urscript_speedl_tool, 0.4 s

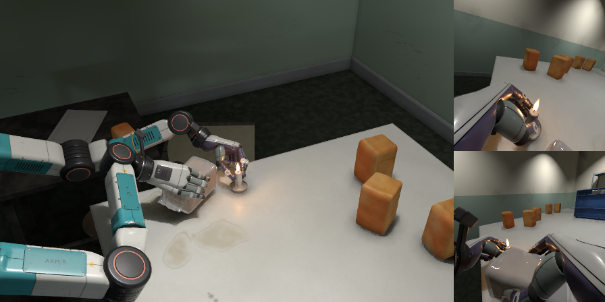R -110 850 1041, 43 71 56, 86 -14 -48, 70, tips 16 1 122, 20 87 123, 4 86 123, -13 85 120, -28 102 98. L 10 887 1096, 30 64 -71, -92 0 -38, 13, tips 15 -34 121, 24 -62 122, 7 -62 122, -8 -29 64, -17 -31 56. Camera 932, -1 59 81, 100 2 0

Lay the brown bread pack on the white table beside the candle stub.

speedl(in_tool([-0.001, -0.005, 0.002, 0.00, 0.00, 0.00]), a=5) # right
rq_move(117) # right
set_thumb([-0.002, 0.009, -0.001]) # right
set_index([0.000, -0.004, -0.002]) # right
set_middle([-0.001, -0.001, -0.002]) # right
set_ring([0.000, 0.000, 0.000]) # right
set_little([0.000, 0.000, 0.000]) # right
speedl(in_tool([0.000, 0.000, 0.000, 0.00, 0.00, 0.00]), a=5) # left
rq_move(255) # left
set_thumb([0.000, 0.000, 0.000]) # left
set_index([0.000, 0.000, 0.000]) # left
set_middle([0.000, 0.000, 0.000]) # left
set_ring([0.000, 0.000, 0.000]) # left
set_little([0.000, 0.000, 0.000]) # left
